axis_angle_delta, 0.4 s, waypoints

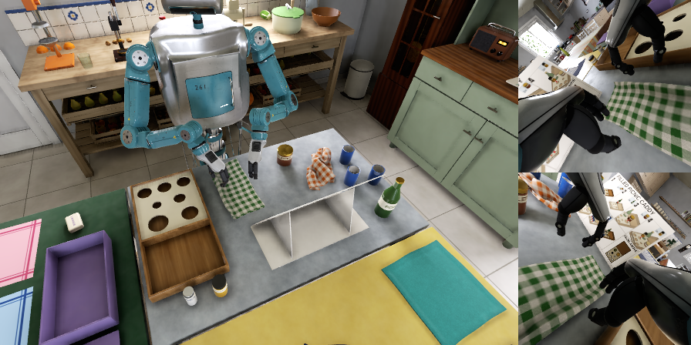R 446 -87 95, 0 0 -100, 89 45 0, 43, tips 15 18 124, 21 75 126, 4 76 125. L 458 62 96, 1 0 -100, -88 48 0, 43, tips 15 -18 124, 21 -75 126, 4 -76 125. Base. Camera 1191 -248 928, -62 28 -73, 40 92 2

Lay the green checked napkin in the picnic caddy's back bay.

right position: -0.8 1.5 -6.4; rotation: 0.00 0.03 -1.00 0.7; gripper: 4.3; thumb: 0.0 0.0 0.0; index: 0.0 0.0 0.0; middle: 0.0 0.0 0.0
left position: -2.3 -4.3 -6.4; rotation: 0.00 0.04 1.00 4.6; gripper: 4.3; thumb: 0.0 0.0 0.0
base: 0.0 0.0 0.0
